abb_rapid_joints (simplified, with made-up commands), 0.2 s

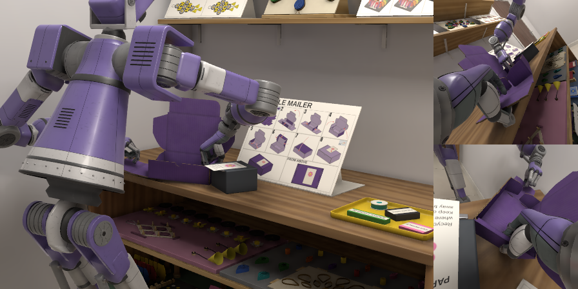R joints 89 37 -89 86 101 -62 -67, 460 -84 31, 4 -11 -99, -29 95 -11, 4, tips 14 32 124, 23 51 125, 5 51 123, -10 43 56. L joints 0 45 0 111 110 -45 -85, 366 187 35, 33 -44 -83, -36 76 -54, 18, tips 16 -17 107, 18 -57 108, 6 -43 74, -10 -40 66. Torso joints 466. Base. Camera -1251 -1174 524, 83 52 -19, 53 -85 0
T_ROB_R: MoveAbsJ [89.3,36.7,-88.7,85.5,101.2,-61.7,-66.7], v10, fine, tool0;
T_ROB_R: g_MoveTo 3.8;
T_ROB_R: Set_thumb [13.8,32.0,123.7];
T_ROB_R: Set_index [22.9,51.1,124.9];
T_ROB_R: Set_middle [5.1,50.6,123.4];
T_ROB_R: Set_ring [-10.0,43.2,55.5];
T_ROB_L: MoveAbsJ [0.2,44.9,-0.2,110.7,109.6,-45.4,-85.1], v10, fine, tool0;
T_ROB_L: g_MoveTo 17.7;
T_ROB_L: Set_thumb [16.2,-17.3,106.6];
T_ROB_L: Set_index [18.5,-56.7,108.4];
T_ROB_L: Set_middle [6.0,-43.4,74.1];
T_ROB_L: Set_ring [-9.8,-40.5,65.9];
Set_torso [466.1];
Set_base [0.0,0.0,0.0];

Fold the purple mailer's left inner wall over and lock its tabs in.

T_ROB_R: MoveAbsJ [89.1,36.7,-88.9,85.3,100.9,-61.5,-66.7], v10, fine, tool0;
T_ROB_R: g_MoveTo 0.0;
T_ROB_R: Set_thumb [19.5,61.9,110.7];
T_ROB_R: Set_index [21.1,42.9,121.6];
T_ROB_R: Set_middle [5.0,34.7,113.6];
T_ROB_L: MoveAbsJ [0.0,46.2,-0.8,111.6,107.7,-44.3,-83.2], v30, fine, tool0;
T_ROB_L: g_MoveTo 16.2;
T_ROB_L: Set_thumb [16.2,-17.4,106.5];
T_ROB_L: Set_index [19.1,-53.1,108.3];
T_ROB_L: Set_middle [6.5,-43.2,73.8];
Set_base [-0.1,0.2,0.0];
